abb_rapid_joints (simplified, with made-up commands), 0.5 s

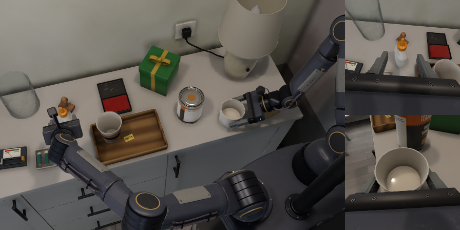R joints 2 47 3 133 123 40 -14, 385 8 54, 34 79 -51, 92 -40 0, 87. L joints -98 -43 -117 71 -15 40 124, 545 588 189, 76 -14 -63, -18 -98 0, 62. Torso joints 530. Camera -139 590 1311, 42 -26 -87, -45 -89 5
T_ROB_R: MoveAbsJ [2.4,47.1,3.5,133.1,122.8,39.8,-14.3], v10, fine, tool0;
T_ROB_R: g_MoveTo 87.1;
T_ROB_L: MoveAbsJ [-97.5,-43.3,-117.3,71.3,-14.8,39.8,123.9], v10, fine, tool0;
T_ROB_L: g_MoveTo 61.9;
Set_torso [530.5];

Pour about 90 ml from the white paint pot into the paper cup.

T_ROB_R: MoveAbsJ [-1.6,34.2,9.4,134.9,121.9,31.2,-2.1], v150, fine, tool0;
T_ROB_R: g_MoveTo 81.3;
